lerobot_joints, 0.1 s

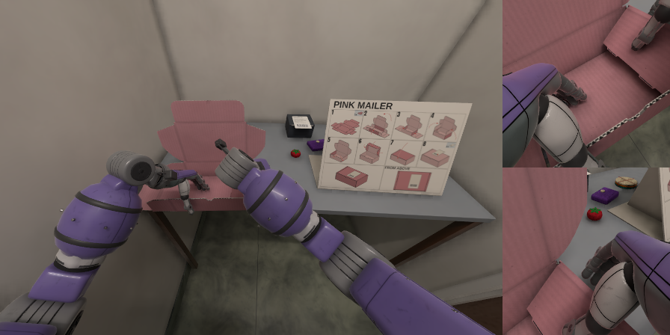R joints 72 2 -53 92 -7 -103 113, 580 34 57, 37 31 -88, 56 -83 -6, 61, tips 17 4 125, 21 80 126, 4 79 126, -12 80 122. L joints 46 31 -7 111 46 -88 22, 493 193 31, -19 -30 -94, -98 12 16, 92, tips 15 6 123, 21 -101 126, 4 -102 126, -13 -103 122. Torso joints 371. Base. Head 4 44. Camera 183 5 475, 72 4 -69, 6 -100 0
{"right_j1.pos": 71.7, "right_j2.pos": 1.6, "right_j3.pos": -53.3, "right_j4.pos": 92.5, "right_j5.pos": -7.4, "right_j6.pos": -102.8, "right_j7.pos": 113.2, "right_grip.pos": 63, "right_thumb_x.pos": 16.8, "right_thumb_y.pos": 4.1, "right_thumb_z.pos": 124.5, "right_index_x.pos": 20.7, "right_index_y.pos": 80.4, "right_index_z.pos": 125.6, "right_middle_x.pos": 4.3, "right_middle_y.pos": 78.7, "right_middle_z.pos": 125.6, "right_ring_x.pos": -12.0, "right_ring_y.pos": 80.1, "right_ring_z.pos": 122.0, "left_j1.pos": 46.4, "left_j2.pos": 30.9, "left_j3.pos": -7.4, "left_j4.pos": 111.5, "left_j5.pos": 45.7, "left_j6.pos": -88.0, "left_j7.pos": 22.2, "left_grip.pos": 96, "left_thumb_x.pos": 15.4, "left_thumb_y.pos": 5.6, "left_thumb_z.pos": 123.1, "left_index_x.pos": 20.8, "left_index_y.pos": -101.1, "left_index_z.pos": 125.7, "left_middle_x.pos": 4.4, "left_middle_y.pos": -102.4, "left_middle_z.pos": 125.5, "left_ring_x.pos": -12.5, "left_ring_y.pos": -103.4, "left_ring_z.pos": 121.6, "t1.pos": 371.3, "forward.pos": 0.0, "left.pos": 0.0, "turn_left.pos": 0.0, "pan.pos": 3.5, "tilt.pos": 43.9}

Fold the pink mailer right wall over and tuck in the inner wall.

{"right_j1.pos": 71.7, "right_j2.pos": 0.5, "right_j3.pos": -56.4, "right_j4.pos": 89.9, "right_j5.pos": -13.0, "right_j6.pos": -103.3, "right_j7.pos": 116.4, "right_grip.pos": 58, "right_thumb_x.pos": 14.6, "right_thumb_y.pos": 4.7, "right_thumb_z.pos": 124.6, "right_index_x.pos": 20.7, "right_index_y.pos": 75.4, "right_index_z.pos": 125.6, "right_middle_x.pos": 4.3, "right_middle_y.pos": 72.7, "right_middle_z.pos": 125.6, "right_ring_x.pos": -13.0, "right_ring_y.pos": 75.1, "right_ring_z.pos": 122.0, "left_j1.pos": 47.2, "left_j2.pos": 30.0, "left_j3.pos": -8.7, "left_j4.pos": 106.9, "left_j5.pos": 47.6, "left_j6.pos": -89.5, "left_j7.pos": 21.6, "left_grip.pos": 96, "left_thumb_x.pos": 14.6, "left_thumb_y.pos": 5.0, "left_thumb_z.pos": 124.0, "left_index_x.pos": 20.9, "left_index_y.pos": -102.8, "left_index_z.pos": 124.9, "left_middle_x.pos": 4.5, "left_middle_y.pos": -102.4, "left_middle_z.pos": 125.6, "left_ring_x.pos": -15.4, "left_ring_y.pos": -93.2, "left_ring_z.pos": 124.2, "t1.pos": 370.6, "forward.pos": 0.0, "left.pos": 0.0, "turn_left.pos": 0.0, "pan.pos": 3.5, "tilt.pos": 43.9}
